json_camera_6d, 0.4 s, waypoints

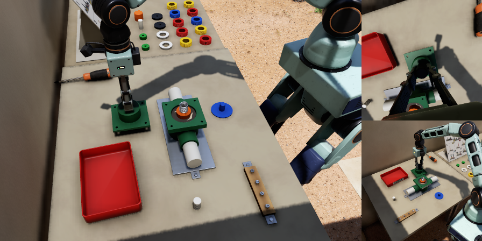R -155 -61 891, 0 67 74, -21 -72 66, 31. Base. Camera 717, 1 -67 -74
{"arm": {"position": [-0.155, -0.061, 0.891], "rotation": [-0.978, 0.153, -0.140, -0.207, -0.722, 0.660], "gripper": 0.031}, "base": [0.000, 0.000, 0.000]}

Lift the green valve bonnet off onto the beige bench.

{"arm": {"position": [-0.160, -0.047, 0.908], "rotation": [-0.980, 0.143, -0.136, -0.198, -0.719, 0.666], "gripper": 0.001}, "base": [0.000, 0.000, 0.000]}
